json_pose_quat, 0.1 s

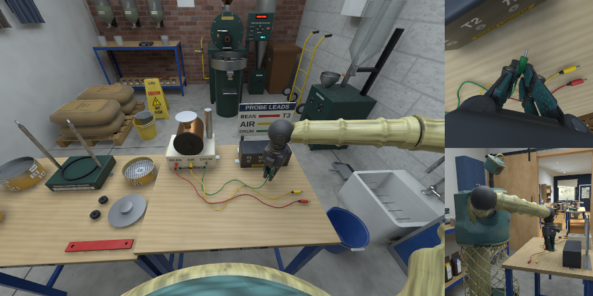R 589 -261 68, 4 -4 -100, -69 -72 0, 12. Base. Camera 134 -9 634, 75 -7 -66, -10 -100 0
{"arm": {"position": [0.589, -0.261, 0.068], "rotation": [0.011, 0.927, -0.374, 0.026], "gripper": 0.012}, "base": [0.000, 0.000, 0.000]}

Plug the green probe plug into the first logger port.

{"arm": {"position": [0.590, -0.237, 0.071], "rotation": [0.005, 0.963, -0.267, 0.026], "gripper": 0.000}}
